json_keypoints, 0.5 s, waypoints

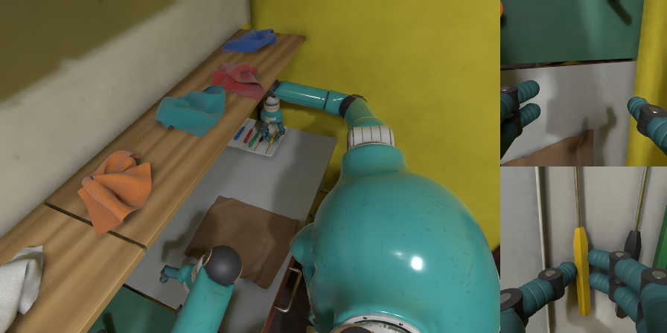R 353 -600 841, 1 0 -100, 99 -11 1, 9, tips 0 -14 145, 12 11 146, -12 12 146. L 437 123 951, 57 0 -82, 80 -20 56, 79, tips 0 49 145, 12 -47 147, -12 -48 147. Base. Camera 156 351 1659, 22 -67 -71, -97 -24 -7
{"right": {"points": [351.6, -600.5, 960.7, 338.6, -598.9, 840.6, 367.0, -602.0, 840.9], "thumb": [0.0, -14.2, 145.1], "index": [11.5, 11.5, 146.4], "middle": [-11.5, 11.6, 146.5]}, "left": {"points": [368.3, 123.8, 1048.9, 477.0, 113.6, 978.5, 397.5, 133.1, 922.7], "thumb": [0.0, 48.7, 145.3], "index": [11.5, -47.2, 146.9], "middle": [-11.5, -47.6, 147.0]}, "base": [0.0, 0.0, 0.000]}

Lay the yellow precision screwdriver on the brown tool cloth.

{"right": {"points": [351.3, -600.5, 973.6, 342.6, -599.4, 853.5, 362.5, -601.5, 853.7], "thumb": [0.0, -10.0, 143.7], "index": [11.5, 7.6, 145.0], "middle": [-11.5, 7.6, 145.2]}, "left": {"points": [368.5, 123.6, 1049.0, 477.2, 113.4, 978.6, 397.4, 133.2, 922.7], "thumb": [0.0, 48.8, 145.3], "index": [11.5, -47.5, 146.9], "middle": [-11.5, -47.9, 146.9]}}
